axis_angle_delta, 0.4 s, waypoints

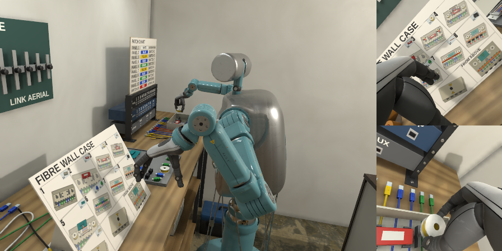R 510 -626 99, 0 0 -100, 86 -51 0, 22, tips 15 21 124, 15 71 125, 6 45 63. L 271 541 199, 0 0 -100, -100 0 0, 96, tips 15 12 123, 21 -106 124, 4 -106 125. Base. Camera 79 1179 574, 18 -94 -30, -97 -22 8

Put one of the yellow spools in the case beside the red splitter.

right position: 0.7 -5.2 -2.7; rotation: -0.08 -0.04 -1.00 6.8; gripper: 0.7; thumb: 0.1 2.1 -0.5; index: 0.3 -2.0 -0.6; middle: 0.0 0.0 0.0
